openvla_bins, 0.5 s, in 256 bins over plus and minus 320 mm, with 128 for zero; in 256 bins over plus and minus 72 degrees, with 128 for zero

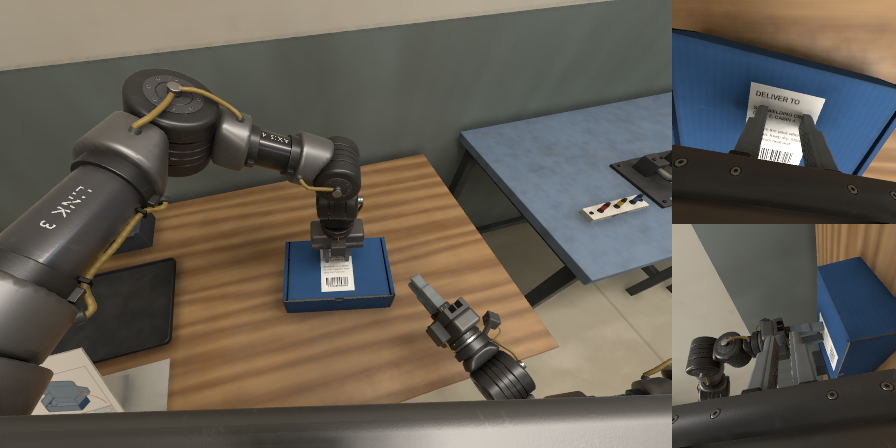R 165 122 585, -54 -68 50, 0 59 80, 14. L 2 79 696, 0 59 81, 100 -5 4, 36. Base. Head -2 53. Camera 695, 0 -60 -80

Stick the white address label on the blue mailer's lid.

128 128 128 128 128 128 33 128 135 124 128 128 128 84 128 128 128 128 128
